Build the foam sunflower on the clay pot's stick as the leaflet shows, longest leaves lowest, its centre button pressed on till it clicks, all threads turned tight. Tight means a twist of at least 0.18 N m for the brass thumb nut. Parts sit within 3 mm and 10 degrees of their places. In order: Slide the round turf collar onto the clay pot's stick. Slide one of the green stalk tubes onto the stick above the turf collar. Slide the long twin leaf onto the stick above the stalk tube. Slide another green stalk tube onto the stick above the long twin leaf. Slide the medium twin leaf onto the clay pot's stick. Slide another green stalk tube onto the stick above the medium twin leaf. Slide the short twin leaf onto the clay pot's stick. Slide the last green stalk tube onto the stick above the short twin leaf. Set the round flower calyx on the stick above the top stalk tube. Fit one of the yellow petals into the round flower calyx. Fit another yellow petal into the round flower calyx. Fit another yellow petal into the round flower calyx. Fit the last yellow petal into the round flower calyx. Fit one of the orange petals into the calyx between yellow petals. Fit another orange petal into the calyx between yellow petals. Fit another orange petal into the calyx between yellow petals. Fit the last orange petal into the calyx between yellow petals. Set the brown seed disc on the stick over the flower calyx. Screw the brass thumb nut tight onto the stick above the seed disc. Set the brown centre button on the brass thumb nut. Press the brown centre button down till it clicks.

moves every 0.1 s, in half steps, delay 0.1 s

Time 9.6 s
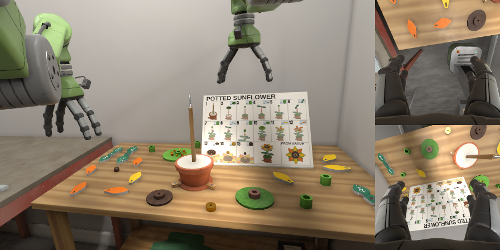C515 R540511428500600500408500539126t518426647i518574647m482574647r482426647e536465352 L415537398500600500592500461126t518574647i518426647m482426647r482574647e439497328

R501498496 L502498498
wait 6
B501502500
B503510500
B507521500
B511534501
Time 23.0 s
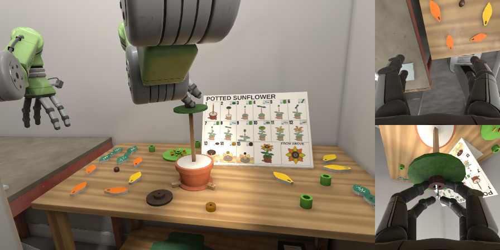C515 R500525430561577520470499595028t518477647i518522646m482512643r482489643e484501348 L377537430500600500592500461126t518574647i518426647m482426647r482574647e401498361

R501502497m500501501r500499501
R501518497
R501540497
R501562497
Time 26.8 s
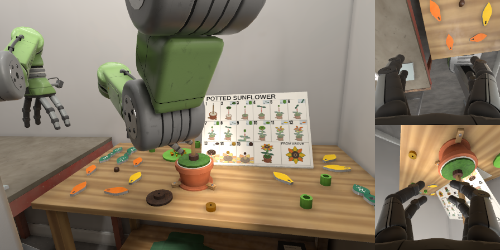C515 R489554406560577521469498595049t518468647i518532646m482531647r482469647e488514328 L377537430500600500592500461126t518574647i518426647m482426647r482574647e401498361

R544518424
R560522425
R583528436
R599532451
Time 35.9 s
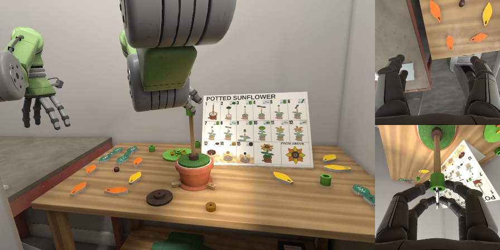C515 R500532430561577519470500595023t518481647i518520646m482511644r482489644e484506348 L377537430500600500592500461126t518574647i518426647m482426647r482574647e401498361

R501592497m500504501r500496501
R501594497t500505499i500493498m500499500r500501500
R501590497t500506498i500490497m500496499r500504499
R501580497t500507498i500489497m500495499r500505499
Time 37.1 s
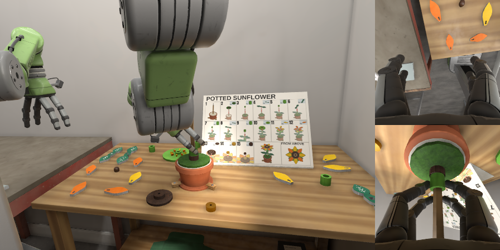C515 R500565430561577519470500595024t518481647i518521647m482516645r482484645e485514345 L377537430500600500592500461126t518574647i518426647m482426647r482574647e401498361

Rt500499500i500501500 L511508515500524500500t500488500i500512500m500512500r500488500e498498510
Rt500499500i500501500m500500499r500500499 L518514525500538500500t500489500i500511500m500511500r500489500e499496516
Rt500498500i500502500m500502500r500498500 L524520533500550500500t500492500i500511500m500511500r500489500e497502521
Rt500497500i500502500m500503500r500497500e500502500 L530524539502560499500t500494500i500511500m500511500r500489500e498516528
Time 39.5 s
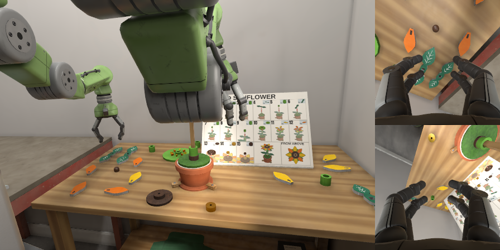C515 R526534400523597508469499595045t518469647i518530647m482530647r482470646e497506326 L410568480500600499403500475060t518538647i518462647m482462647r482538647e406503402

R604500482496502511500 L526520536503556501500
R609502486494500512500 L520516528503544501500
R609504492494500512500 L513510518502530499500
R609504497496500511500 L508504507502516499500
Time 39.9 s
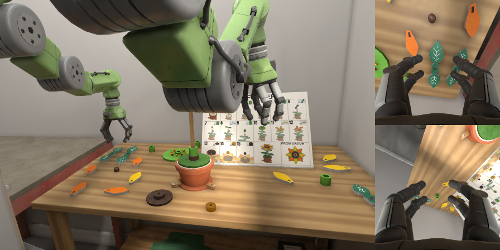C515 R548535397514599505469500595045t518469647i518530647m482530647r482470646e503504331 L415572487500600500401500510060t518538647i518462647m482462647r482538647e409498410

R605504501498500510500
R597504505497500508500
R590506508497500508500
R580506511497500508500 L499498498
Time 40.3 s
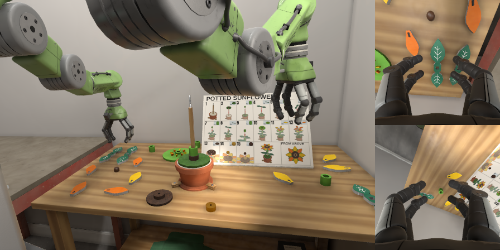C515 R569536398506600502470500595045t518469647i518530647m482530647r482470646e516500340 L416573488500600500401500515060t518538647i518462647m482462647r482538647e409498411

R572506512499500507500
R560504514498500505500
R547504511499500503500
R525500506
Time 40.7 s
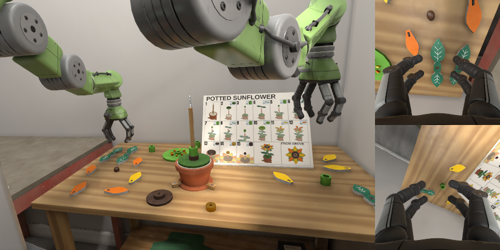C515 R583538400500600500469500595045t518469647i518530647m482530647r482470646e528495347 L416573488500600500401500515060t518538647i518462647m482462647r482538647e409498411

R507500501
hold
R496498497
hold
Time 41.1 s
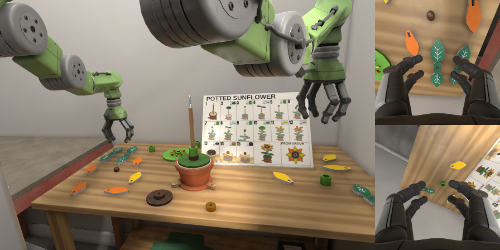C515 R585538401500600500469500595045t518469647i518530647m482530647r482470646e531494349 L416573488500600500401500515060t518538647i518462647m482462647r482538647e409498411

hold
hold
R497500499 L498498496
hold
R497498499
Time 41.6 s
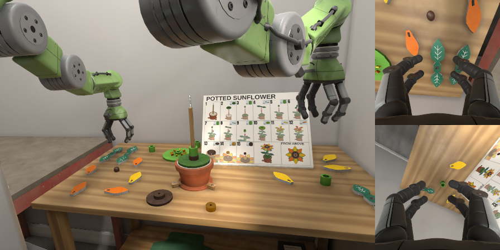C515 R585538401500600500469500595045t518469647i518530647m482530647r482470646e531494349 L415573488500600500401500515060t518538647i518462647m482462647r482538647e409498411

hold
hold
R499504498e502498504 L499502498e502506504
R499516498e501510502 L499516498e502518504
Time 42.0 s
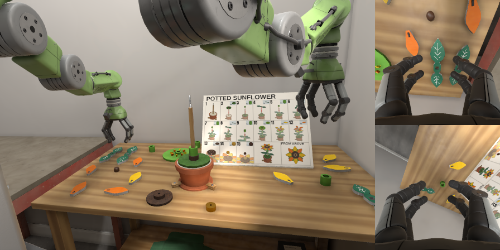C515 R585538401500600500469500595045t518469647i518530647m482530647r482470646e531494349 L415573488500600500401500515060t518538647i518462647m482462647r482538647e409498411

R498534496e501530502 L499532498e502534504
R499544498e504544503 L501544497e502544504
R499546498e504548503 L501546497e502548504
R499538498e504540503 L499538498e502538504
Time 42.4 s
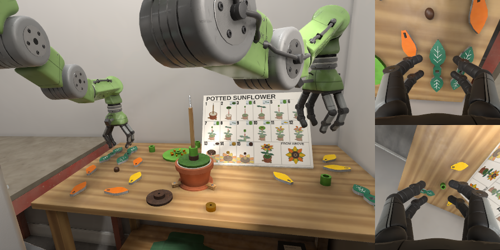C515 R585546401500600500469500595045t518469647i518530647m482530647r482470646e531499349 L415580488500600500401500515060t518538647i518462647m482462647r482538647e409504411

R499522498e502522504 L498522496e500520504
Re504506503 Le500504504
R498498496
hold
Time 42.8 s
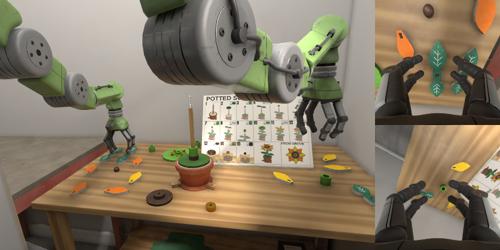C515 R585550401500600500469500595045t518469647i518530647m482530647r482470646e531505349 L415584488500600500401500515060t518538647i518462647m482462647r482538647e409510411

L499500498
hold
L499506498
L499520498
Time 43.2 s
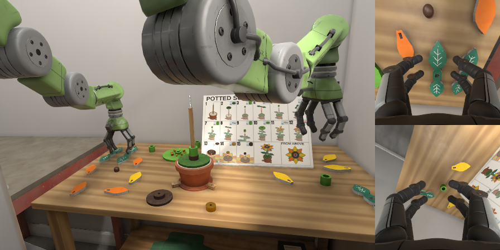C515 R585550401500600500469500595045t518469647i518530647m482530647r482470646e531505348 L415584488500600500401500515060t518538647i518462647m482462647r482538647e409510411

L499532498
L500538500
L499540498
L500534500500502500500
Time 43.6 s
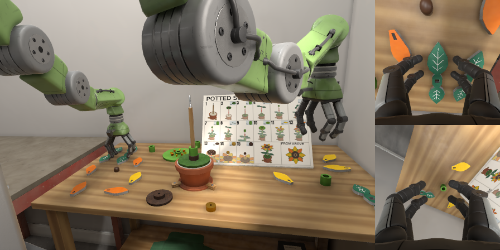C515 R585550401500600500469500595045t518469647i518530647m482530647r482470646e531505348 L415592488500600500401500515060t518538647i518462647m482462647r482538647e409509413

L499524498
hold
hold
hold
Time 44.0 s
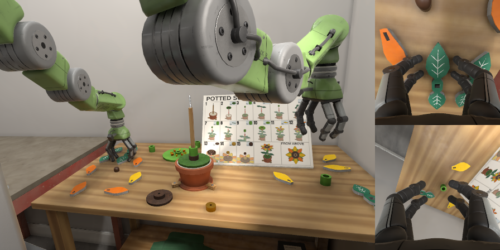C515 R585550401500600500469500595045t518469647i518530647m482530647r482470646e531505348 L415595488500600500401500516060t518538647i518462647m482462647r482538647e409507416

hold
Lt500495500i500505500m500505500r500495500
hold
Lt500495500m500505500
Lt500494500i500505500m500505500r500495500
Lt500494500i500505500m500505500r500495500
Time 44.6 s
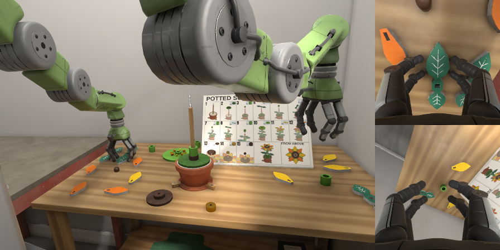C515 R585550401500600500469500595045t518469647i518530647m482530647r482470646e531505348 L416595488500600500401500516052t518533647i518465647m482465647r482535647e409507416

Lt500494500i500505500m500505500r500495500
Lt500494500i500505500m500505500r500495500
Lt500494500i500505500m500505500r500495500
Lt500499500i500501500m500505500r500495500
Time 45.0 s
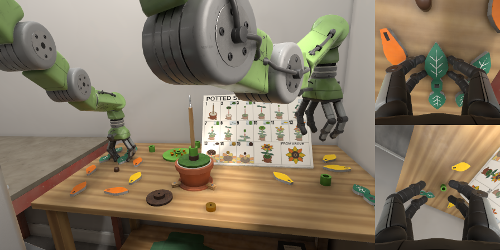C515 R585550401500600500469500595045t518469647i518530647m482530647r482470646e531505348 L416595488500600500401500516042t518526647i518468647m482470647r482531647e409507416

Lm500501500r500495500
Lr500495500
Lt500497499i500502500m500502500r500499500
Lt500493498i500507498m500508498r500494498
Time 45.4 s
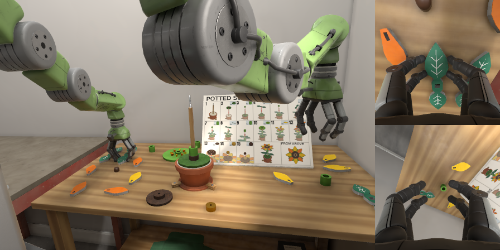C515 R585550401500600500469500595045t518469647i518530647m482530647r482470646e531505348 L415595488500600500401500516042t518526647i518468647m482471647r482526647e409507416

Lt500490497i500513497m500513497r500489497
Lt500489497i500516496m500516496r500486496
hold
L498490496
L498472496
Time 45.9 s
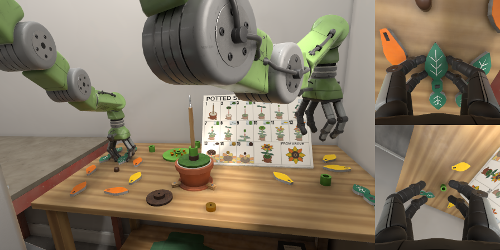C515 R585550401500600500469500595045t518469647i518530647m482530647r482470646e531505348 L416595488500600500401500516038t519524647i518470646m482472646r482524646e409507416

L506446493500494500500
L519428484500488500500
L535422472500480500500
L553426462500470500500e520516466
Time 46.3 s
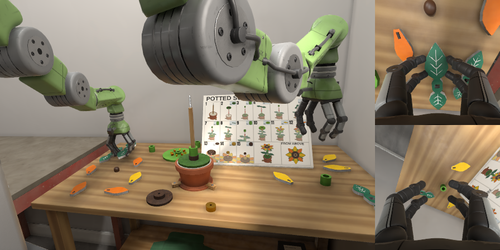C515 R585550401500600500469500595045t518469647i518530647m482530647r482470646e531505348 L417587487500600500401500512038t519524647i518470646m482472646r482524646e410510411

L564432457497464499500e525514468
L566434458497462499500
L564436458497462499500
L564436457498462501500
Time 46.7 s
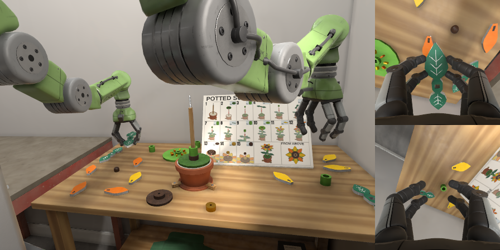C515 R585550401500600500469500595045t518469647i518530647m482530647r482470646e531505348 L429572479500600501401500489038t519524647i518470646m482472646r482524646e414513403

L565436454497462499500
L566432453497460499500
L567432455497460499500
L569432454498460501500
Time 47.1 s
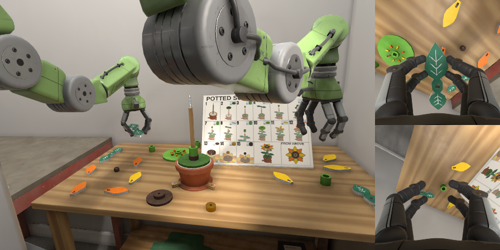C515 R585550401500600500469500595045t518469647i518530647m482530647r482470646e531505349 L442559471500600501407500462038t519524647i518470646m482472646r482524646e419511398

L567434455497460499500
L567432455497460499500
L567432455497460499500
L569432454499460498500
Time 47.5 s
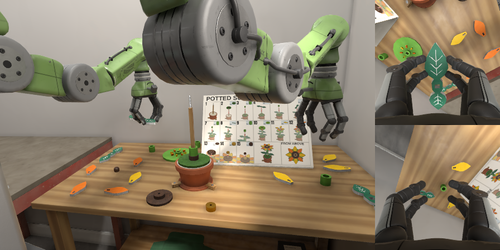C515 R585550401500600500469500595045t518469647i518530647m482530647r482470646e531505349 L456545462500600500421500438038t519524647i518470646m482472646r482524646e424504394

L566432453500460500500
L566430453498460501500
L568430452497460499500
L569430454499460498500
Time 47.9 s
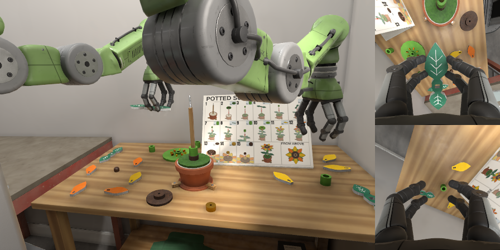C515 R585550401500600500469500595045t518469647i518530647m482530647r482470646e531505349 L470532453499600501442500418038t519524647i518470646m482472646r482524646e430492391

L567430455499460498500
R497498499 L565434456500462500500
L553452462500468500500
L535482475499478498500
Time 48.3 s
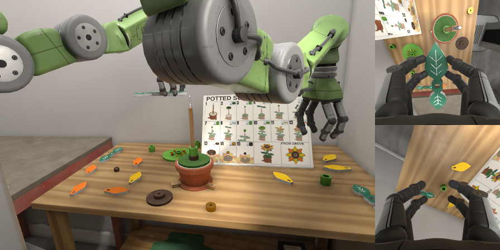C515 R585550401500600500469500595045t518469647i518530647m482530647r482470646e531505349 L485518444500600500467500406038t519524647i518470646m482472646r482524646e436479388

L514504487
L502506495499496498500
hold
hold
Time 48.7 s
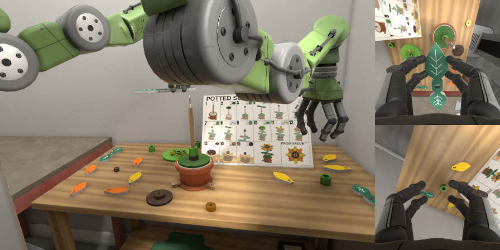C515 R585550401500600500469500595045t518469647i518530647m482530647r482470646e531505349 L490516440500600500477500403038t519524647i518470646m482472646r482524646e438476387

hold
hold
hold
L496500500
hold
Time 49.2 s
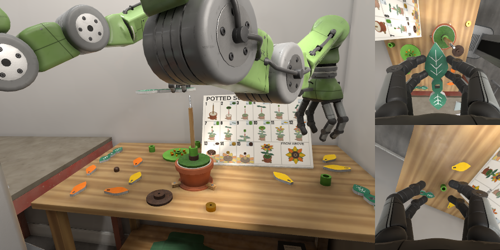C515 R585550401500600500469500595045t518469647i518530647m482530647r482470646e531505349 L490516440500600500477500403038t519524647i518470646m482472646r482524646e438476387

hold
hold
L512498488500502500500
L530498475
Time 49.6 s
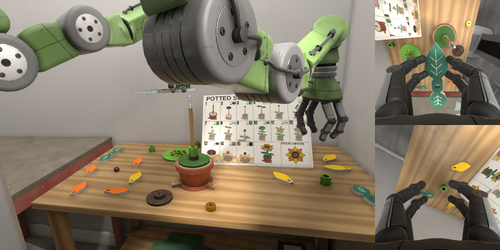C515 R585550401500600500469500595045t518469647i518530647m482530647r482470646e531505349 L490516440500600500477500403038t519524647i518470646m482472646r482524646e438476387

L544498466500504500500
L548500462500504500500
L552500460500504500500e531498492
L552500460e532498494
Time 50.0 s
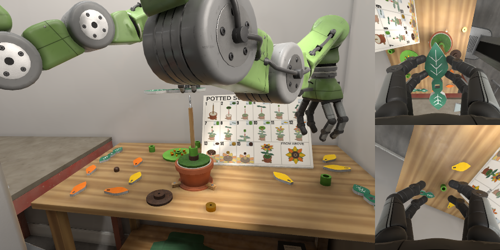C515 R585550401500600500469500595045t518469647i518530647m482530647r482470646e531505349 L499516433500600500475500403038t519524647i518470646m482472646r482524646e442475386

L547498464499504498500e531496494
L542498467e528496493
L526502476e521500497
L512506488e511506499
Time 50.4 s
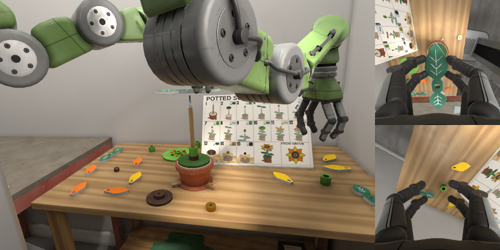C515 R585550401500600500469500595045t518469647i518530647m482530647r482470646e531505349 L510517426500600499473499404038t519524647i518470646m482472646r482524646e448474384

Re504498503 L502516495e505514502
L497526499
L496540500
L496550500
